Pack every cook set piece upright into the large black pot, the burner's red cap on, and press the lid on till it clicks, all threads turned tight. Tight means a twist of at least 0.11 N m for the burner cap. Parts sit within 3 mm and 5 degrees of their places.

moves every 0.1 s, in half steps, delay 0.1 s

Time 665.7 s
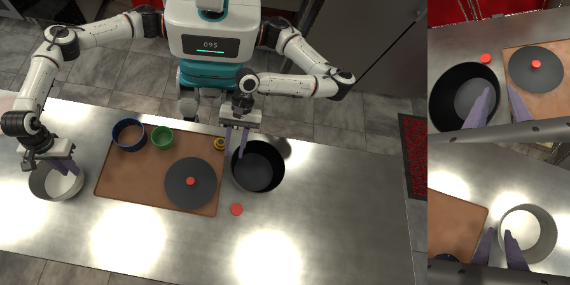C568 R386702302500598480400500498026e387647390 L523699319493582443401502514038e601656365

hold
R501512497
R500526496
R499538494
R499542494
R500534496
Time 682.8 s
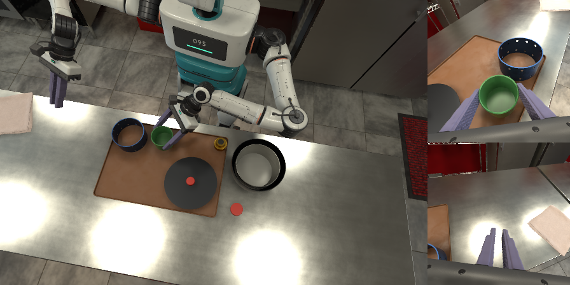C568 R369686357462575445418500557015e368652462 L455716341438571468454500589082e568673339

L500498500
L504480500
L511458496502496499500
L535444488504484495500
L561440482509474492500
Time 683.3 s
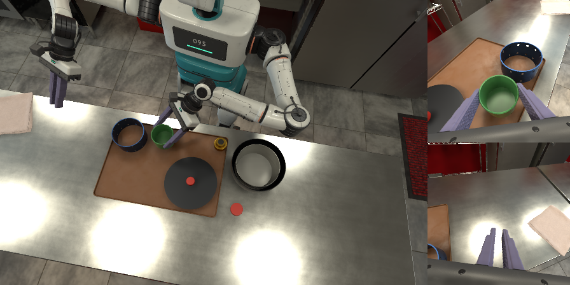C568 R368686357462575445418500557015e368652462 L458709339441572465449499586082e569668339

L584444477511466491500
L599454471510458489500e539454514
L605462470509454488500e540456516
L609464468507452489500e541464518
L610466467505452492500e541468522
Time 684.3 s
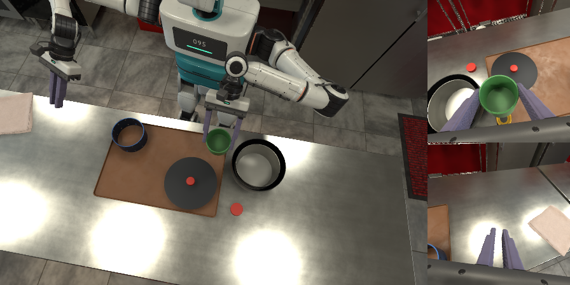C568 R368686357462575445418500557015e368652462 L512687323488580442402501522082e590652348

L612468468487450498500e551458546
L610480469484452500500e547476544
L594508474484460500500e540508527
L572536480487470501500e533526515
L540546490493484500500
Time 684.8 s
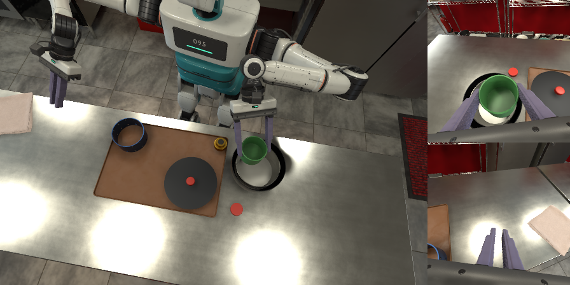C568 R369686357462575445418500557015e368652462 L542685314516572432402500478082e605648359

L512540497497494499500
L502522499
hold
hold
hold
L511506491
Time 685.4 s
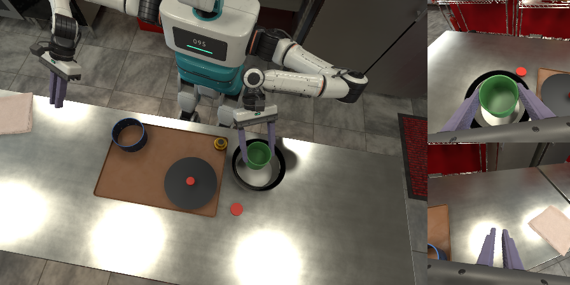C568 R369686357462575445418500557015e368652462 L544691314518571432403500475082e606651359

L520516483501500502500
L519538484
L511558491
L503562498
L502560499
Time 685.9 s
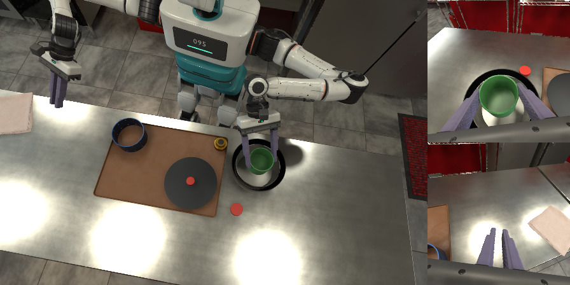C568 R369686357462575445418500557015e368652462 L547701311518571432403500475082e611657361

L500554500
L501548502
L499536503e499508498
L498526501e502502499
L498514501
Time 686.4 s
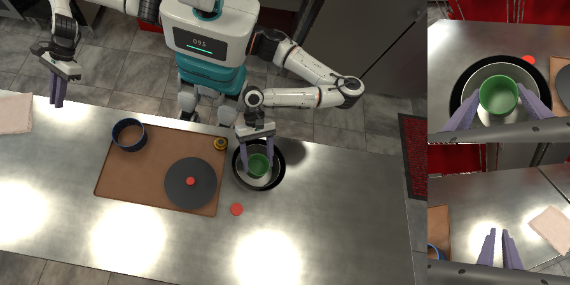C568 R369686357462575445418500557015e368652462 L548714311517571432403500475082e611661361

L500504500
hold
hold
L500502500
L500506500500500500514
L500506500500500500508
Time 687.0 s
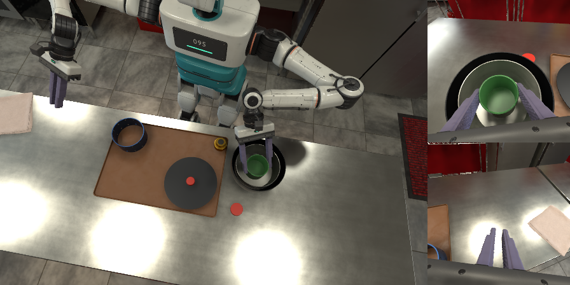C568 R369686357462575445418500557015e368652462 L547715311517571432403500475082e611661360

hold
hold
L500496500
L500482500
L500462500
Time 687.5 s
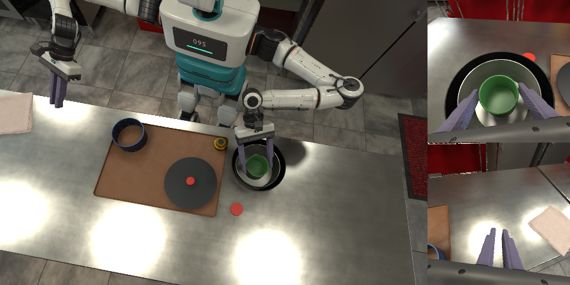C568 R369686357462575445418500557015e368652462 L547715311517571432403500475090e611661360

L500442500
L500428500
L500438500
L502456499
L501478497
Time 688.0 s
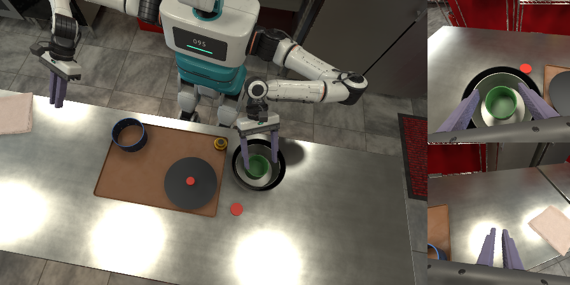C568 R368686357462575445418500557015e368652462 L547699311517571432403500475090e611657361

hold
L500500500500500500500
hold
L500498500
L497486495504498502500e498486501
L494474485508496505495
L484476470516492511500
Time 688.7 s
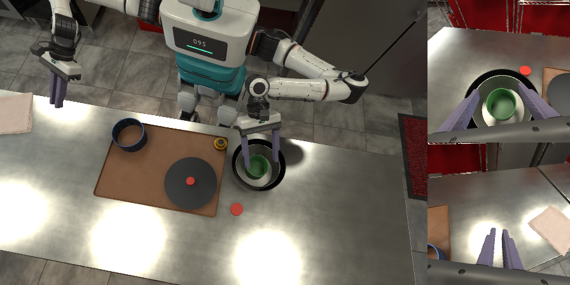C568 R369686357462575445418500557015e368652462 L547695310517573434403499474090e610654361

L473488451526488517488
L465500434536484521500
L461508428539480523494
L461514430539478523500
L464516433537478520494
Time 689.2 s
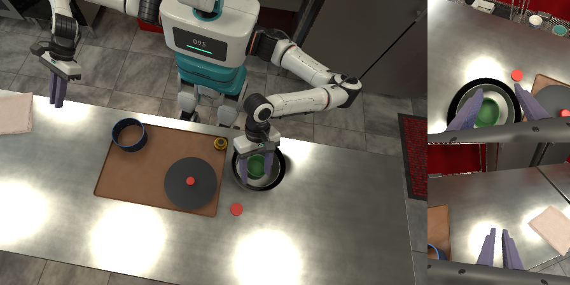C568 R369686357462575445418500557015e368652462 L538694294510592462409493459072e595650351

L469520440533480515500
L471528447528484511500
L476532452525484511500
L480544458521486508500
L483558468517490506500
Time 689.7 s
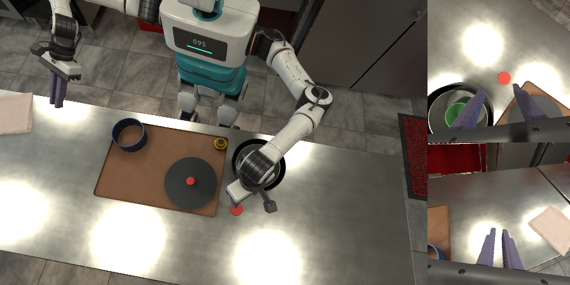C568 R369686357462575445418500557015e368652462 L531700280502600491418497443066e575651343

L490558480511494503503
L497544490
L501524497
L502508499497498499495
L502502499
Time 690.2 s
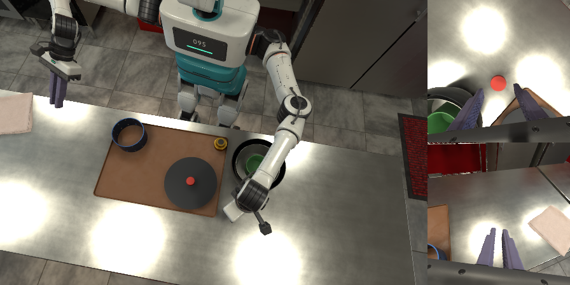C568 R369686357462575445418500557015e368652462 L528712276500600501421500438069e565657340

hold
L500500500500500500505
hold
hold
L500518500
L500538500
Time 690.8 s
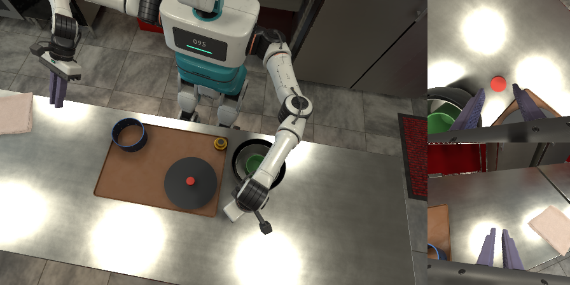C568 R368686357462575445418500557015e368652462 L528713276500600500422500438064e566658340

L502552499
L503556501
L500546500500502500500
L498532501
L498516501
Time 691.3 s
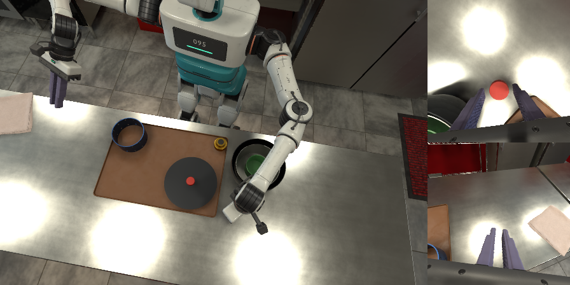C568 R369686357462575445418500557015e368652462 L528726276500600500421500439064e568664339

hold
L502500499
hold
L500500500500500500469
hold
hold
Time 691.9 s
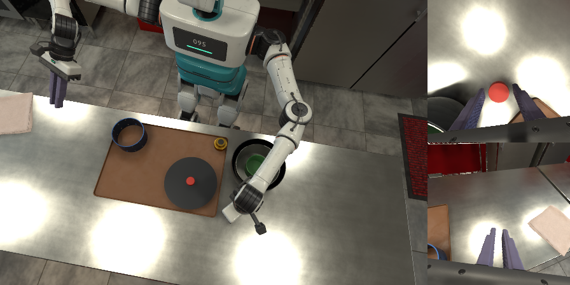C568 R369686357462575445418500557015e368652462 L528727276500600500421500439064e568664339

hold
hold
hold
L500496500
L497482499
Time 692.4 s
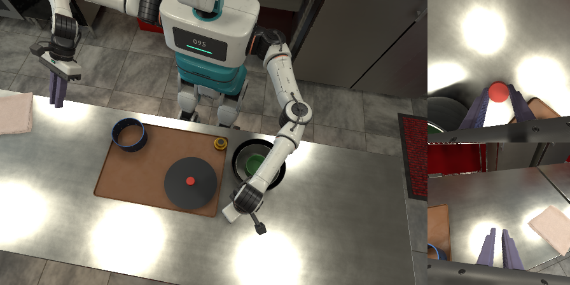C568 R369686357462575445418500557015e368652462 L528727276500600500421500439044e568664339

L492462502500498500500
L481442511500494500500
L467428522500492500500
L450434537502486499500
L439444550502480499500e490466506
